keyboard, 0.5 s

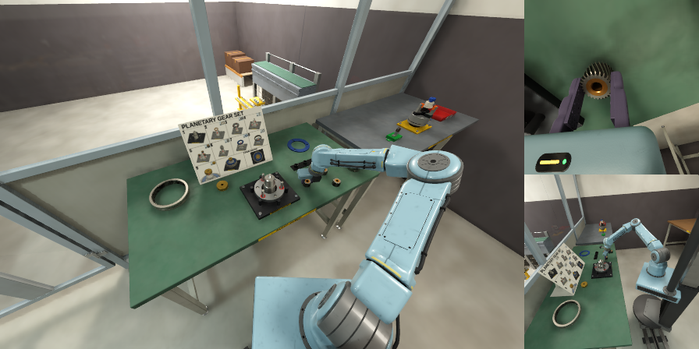R 240 643 580, -2 98 20, 99 0 10, 33. Base. Head 2 46. Camera 672, 0 72 70, 100 0 0

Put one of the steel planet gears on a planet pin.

> a63 r53 w1 q11 x33
